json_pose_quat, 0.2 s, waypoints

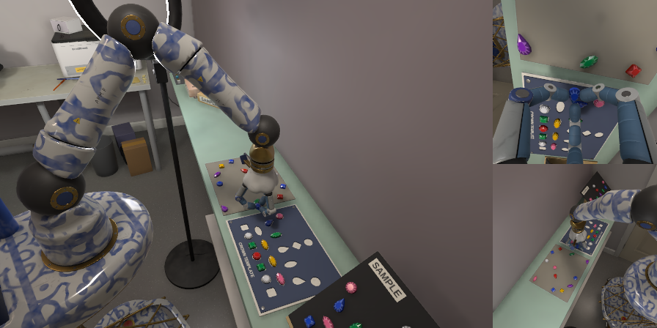R 467 -176 874, 0 0 -100, 73 -68 0, 18, tips 0 -18 132, 15 8 133, -14 8 132. Base. Camera 43 -568 1467, 55 58 -60, 73 -68 1
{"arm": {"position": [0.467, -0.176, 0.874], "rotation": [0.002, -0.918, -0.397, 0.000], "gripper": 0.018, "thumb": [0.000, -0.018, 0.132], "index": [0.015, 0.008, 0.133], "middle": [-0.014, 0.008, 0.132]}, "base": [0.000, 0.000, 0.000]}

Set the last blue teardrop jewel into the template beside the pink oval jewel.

{"arm": {"position": [0.449, -0.228, 0.874], "rotation": [0.001, -0.860, -0.510, 0.003], "gripper": 0.003, "thumb": [0.000, -0.016, 0.131], "index": [0.013, 0.005, 0.131], "middle": [-0.014, 0.007, 0.132]}}
